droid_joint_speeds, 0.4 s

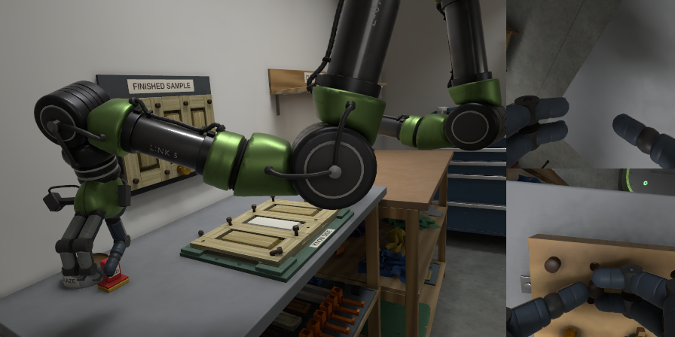R joints 15 -16 116 -38 -81 -116, 360 -369 29, 0 -3 -100, -18 98 -3, 3, tips 0 -10 128, 12 10 130, -12 10 130. L joints 28 9 103 19 -110 98, 452 438 92, -18 33 -93, 44 -81 -38, 36, tips 0 27 129, 12 -26 130, -12 -26 131. Torso joints 716. Base. Camera 3 678 320, 56 -81 -19, -83 -55 -9

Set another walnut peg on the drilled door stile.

[-0.59, -0.14, 0.26, -0.07, -0.30, 0.19, 1.00, 0.000, 0.000, 0.000, 0.000, 0.000, 0.000, 0.000, 0.000, 0.000, 0.00, 0.00, 0.00, 0.00, 0.00, 0.00, 0.71, 0.000, 0.000, 0.000, 0.000, 0.000, 0.000, 0.000, 0.000, 0.000, 0.000, 0.000, 0.000, 0.000]
